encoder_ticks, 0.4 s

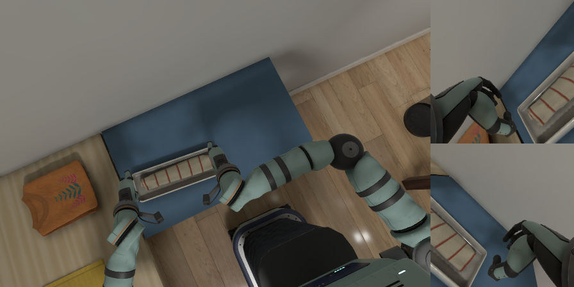R joints 103 13 -76 84 82 -114 135, 534 129 920, 14 -1 -99, 99 -8 14, 20, tips 13 17 91, 14 62 91, 6 36 63. L joints 34 87 -18 110 81 -62 51, 553 387 919, 14 -1 -99, -99 8 -14, 20, tips 13 -17 91, 14 -62 91, 6 -37 62. Torso joints 176. Base. Camera 425 177 1845, 16 -7 -99, -41 -91 0
3223,2194,1184,3006,2981,755,3578,20,13,17,91,14,62,91,6,36,63,2431,3034,1838,3303,2969,1345,2628,20,13,-17,91,14,-62,91,6,-37,62,176,0,0,2048

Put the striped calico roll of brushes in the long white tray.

3221,2198,1184,3011,2980,755,3579,19,14,16,91,13,62,91,6,36,63,2431,3033,1838,3303,2969,1345,2628,20,14,-17,91,14,-62,91,6,-37,62,176,0,0,2048
